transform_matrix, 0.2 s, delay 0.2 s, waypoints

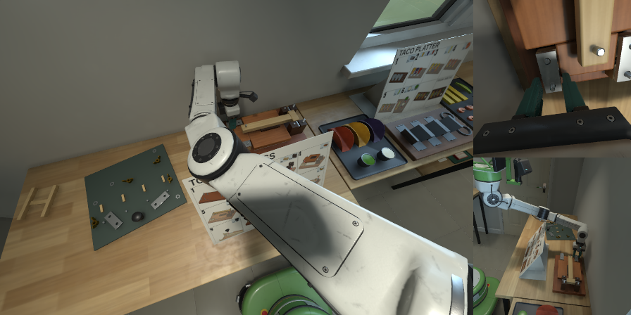R 937 68 76, 0 0 -100, -100 0 0, 34. Base. Head -17 63. Camera 503 176 619, 43 -13 -89, -29 -96 0
matrix: 0.002 -1.000 -0.003 0.937 -1.000 -0.002 0.001 0.068 -0.001 0.003 -1.000 0.076; gripper: 0.034
base: 0.000 0.000 0.000
head: -0.299 1.100

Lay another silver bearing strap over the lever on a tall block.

matrix: -0.003 -1.000 -0.006 0.937 -1.000 0.003 -0.004 0.068 0.004 0.006 -1.000 0.080
base: 0.000 0.001 0.000
head: -0.298 1.100
